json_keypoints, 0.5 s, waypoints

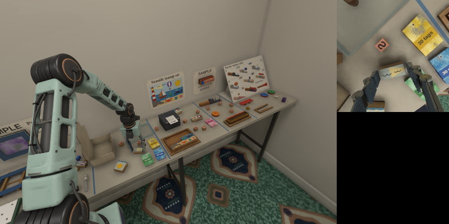R 451 -242 840, 0 0 -100, -46 -89 0, 65. Base. Camera -216 -201 1519, 76 -30 -58, -44 -89 -11
{"arm": {"points": [451.5, -242.3, 960.0, 470.7, -204.5, 840.0, 431.6, -280.2, 840.1]}, "base": [0.0, 0.0, 0.000]}

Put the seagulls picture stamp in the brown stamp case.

{"arm": {"points": [451.5, -242.3, 970.1, 466.9, -211.8, 850.1, 435.4, -272.9, 850.2]}, "base": [0.0, 0.2, 0.000]}
